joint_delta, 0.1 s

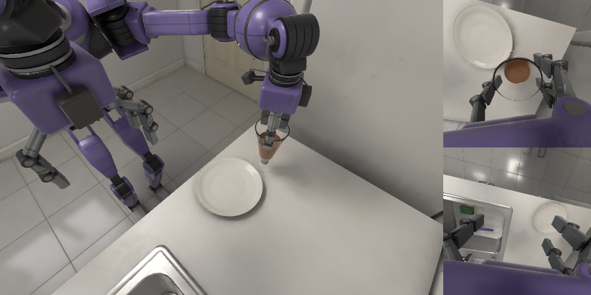R joints 150 64 -98 82 -59 98 -133, 609 -126 310, 0 0 -100, 0 100 0, 128. L joints 112 59 -59 65 -92 105 -123, 715 223 168, 0 0 -100, -42 91 0, 81. Torso joints 409. Camera 898 -156 595, -44 46 -77, 73 68 -1

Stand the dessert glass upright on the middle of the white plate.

R500502500503500499501501 L520486466542532484564492
